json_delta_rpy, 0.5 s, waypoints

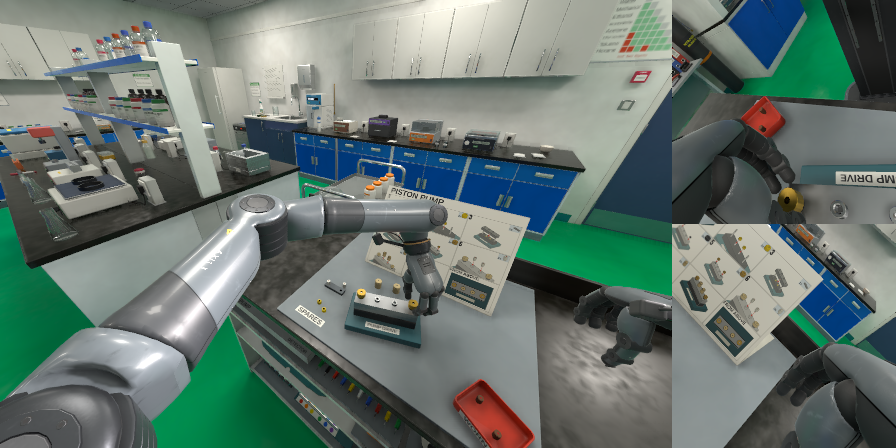R 515 -281 225, 0 0 -100, 100 0 0, 57, tips 17 10 124, 27 83 125, 6 84 125, -16 84 121. L 567 8 113, 9 5 -99, 72 69 10, 28, tips 16 -25 124, 26 -69 125, 6 -69 125, -13 -40 66. Base. Camera 133 36 584, 78 34 -52, 40 -92 0

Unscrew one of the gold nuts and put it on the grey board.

{"right": {"position": {"x": -0.2, "y": -0.2, "z": -0.2}, "rotation": {"roll": 0.1, "pitch": 0.0, "yaw": 0.0}, "thumb": {"thumb_x": 0.1, "thumb_y": -0.3, "thumb_z": 0.0}, "index": {"index_x": 0.1, "index_y": 0.2, "index_z": 0.0}, "middle": {"middle_x": 0.0, "middle_y": -0.4, "middle_z": 0.1}, "ring": {"ring_x": -0.1, "ring_y": -0.4, "ring_z": 0.0}}, "left": {"position": {"x": 2.0, "y": 3.8, "z": -4.5}, "rotation": {"roll": 1.6, "pitch": -0.5, "yaw": -62.7}, "grip": 0.18, "thumb": {"thumb_x": 0.0, "thumb_y": -6.0, "thumb_z": 0.0}, "index": {"index_x": 0.0, "index_y": 5.0, "index_z": 0.0}, "middle": {"middle_x": 0.0, "middle_y": 5.0, "middle_z": 0.0}, "ring": {"ring_x": -0.3, "ring_y": -0.7, "ring_z": -0.6}}, "base": {"forward": 0.1, "left": 0.0, "turn_left": 0.0}}
